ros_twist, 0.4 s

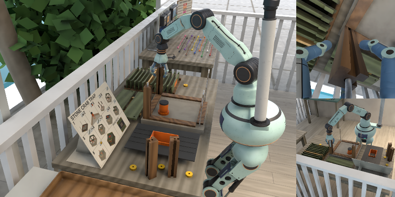R 509 -320 194, 1 -2 -100, 3 100 -2, 62, tips 0 -39 147, 34 19 146, -34 19 146. Base. Camera 125 1426 951, 23 -85 -47, -96 -27 3

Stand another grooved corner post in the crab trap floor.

twist: {linear: {x: -0.001, y: -0.002, z: 0.116}, angular: {x: 0.00, y: 0.00, z: 0.00}}
gripper: {position: 0.061}
thumb: {thumb_x: 0.000, thumb_y: 0.000, thumb_z: 0.000}
index: {index_x: 0.000, index_y: 0.000, index_z: 0.000}
middle: {middle_x: 0.000, middle_y: 0.000, middle_z: 0.000}
cmd_vel: {linear: {x: 0.000, y: 0.000}, angular: {z: 0.000}}
